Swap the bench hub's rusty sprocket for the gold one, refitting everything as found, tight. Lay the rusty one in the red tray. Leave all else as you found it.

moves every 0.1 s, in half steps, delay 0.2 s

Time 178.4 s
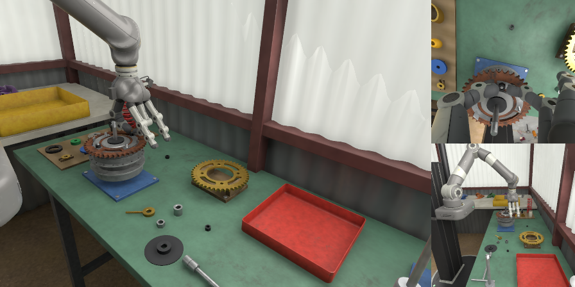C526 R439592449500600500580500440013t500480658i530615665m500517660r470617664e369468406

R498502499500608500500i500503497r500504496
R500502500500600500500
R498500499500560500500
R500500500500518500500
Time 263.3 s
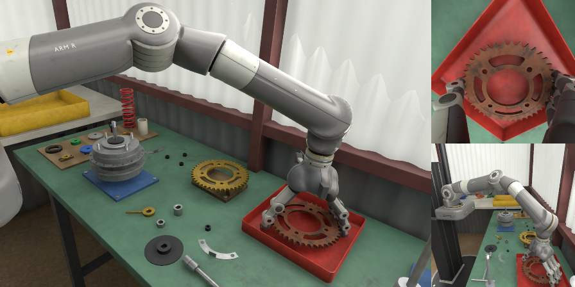C526 R559621388496600500600504508152t500412677i530601671m500604668r470601671e469517394

Rt500511504i500495503m500496502r500494503
Rt500499500i500501499m500501499r500501499
Rt500498500i500502498m500502498r500502498
Rt500496499i500504497m500504497r500504497
Rt500486493i500509494m500510495r500510494
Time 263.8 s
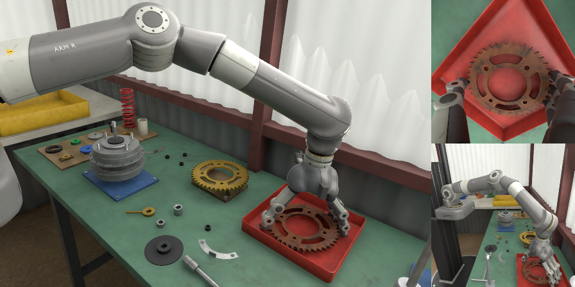C526 R559621388496600500600504508152t500412677i530601671m500604668r470600671e469517394

Rt500483490i500507496m500508496r500507496
Ri500503498m500503498r500503498
Rt500491494i500498502m500498501r500498502
Rm500495503r500497503
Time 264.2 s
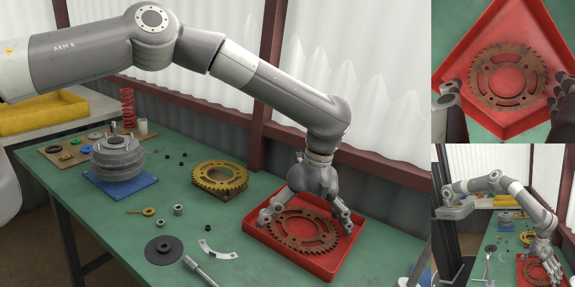C526 R558621388496600500600504508152t500399671i530609666m500613663r470609666e469517394

Rm500494504
Rm500495504
R500502500t500499499
hold
